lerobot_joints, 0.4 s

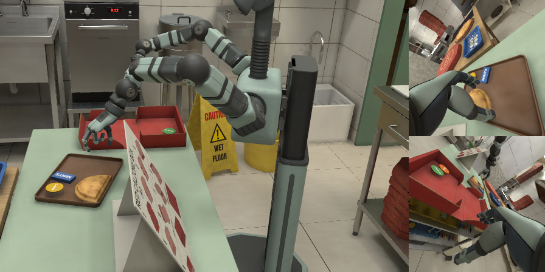R joints 128 23 2 67 -58 -51 -49, 568 -184 956, 4 20 -98, 15 97 21, 81, tips 12 -11 103, 18 89 104, 3 89 105, -11 90 102. L joints 147 34 33 101 68 -3 5, 534 345 965, 0 -1 -100, -72 -69 0, 62, tips 13 -2 105, 20 -77 105, 5 -77 105, -9 -34 55. Torso joints 622. Base. Camera 42 1640 1674, 11 -89 -44, -99 -14 5
{"right_j1.pos": 127.9, "right_j2.pos": 23.2, "right_j3.pos": 2.1, "right_j4.pos": 66.7, "right_j5.pos": -58.2, "right_j6.pos": -50.6, "right_j7.pos": -49.0, "right_grip.pos": 100, "right_thumb_x.pos": 12.5, "right_thumb_y.pos": -10.6, "right_thumb_z.pos": 102.9, "right_index_x.pos": 18.0, "right_index_y.pos": 89.3, "right_index_z.pos": 104.2, "right_middle_x.pos": 3.1, "right_middle_y.pos": 89.4, "right_middle_z.pos": 105.3, "right_ring_x.pos": -10.7, "right_ring_y.pos": 90.3, "right_ring_z.pos": 102.3, "left_j1.pos": 146.8, "left_j2.pos": 34.2, "left_j3.pos": 33.2, "left_j4.pos": 100.9, "left_j5.pos": 68.0, "left_j6.pos": -3.1, "left_j7.pos": 5.1, "left_grip.pos": 77, "left_thumb_x.pos": 12.6, "left_thumb_y.pos": -1.9, "left_thumb_z.pos": 104.5, "left_index_x.pos": 20.0, "left_index_y.pos": -76.8, "left_index_z.pos": 105.4, "left_middle_x.pos": 5.0, "left_middle_y.pos": -76.7, "left_middle_z.pos": 105.1, "left_ring_x.pos": -8.6, "left_ring_y.pos": -33.9, "left_ring_z.pos": 55.3, "t1.pos": 621.7, "forward.pos": 0.0, "left.pos": 0.0, "turn_left.pos": 0.0}

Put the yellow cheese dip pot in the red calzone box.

{"right_j1.pos": 127.9, "right_j2.pos": 23.2, "right_j3.pos": 2.1, "right_j4.pos": 66.7, "right_j5.pos": -58.2, "right_j6.pos": -50.6, "right_j7.pos": -49.0, "right_grip.pos": 100, "right_thumb_x.pos": 12.5, "right_thumb_y.pos": -9.8, "right_thumb_z.pos": 103.4, "right_index_x.pos": 17.9, "right_index_y.pos": 89.1, "right_index_z.pos": 104.4, "right_middle_x.pos": 3.2, "right_middle_y.pos": 89.4, "right_middle_z.pos": 105.2, "right_ring_x.pos": -10.6, "right_ring_y.pos": 89.4, "right_ring_z.pos": 102.3, "left_j1.pos": 137.5, "left_j2.pos": 31.5, "left_j3.pos": 27.1, "left_j4.pos": 74.9, "left_j5.pos": 63.4, "left_j6.pos": -9.2, "left_j7.pos": -5.6, "left_grip.pos": 80, "left_thumb_x.pos": 12.6, "left_thumb_y.pos": -0.6, "left_thumb_z.pos": 104.5, "left_index_x.pos": 20.0, "left_index_y.pos": -77.6, "left_index_z.pos": 105.4, "left_middle_x.pos": 5.0, "left_middle_y.pos": -77.5, "left_middle_z.pos": 105.1, "left_ring_x.pos": -8.6, "left_ring_y.pos": -33.9, "left_ring_z.pos": 55.4, "t1.pos": 621.7, "forward.pos": 0.0, "left.pos": 0.0, "turn_left.pos": 0.0}
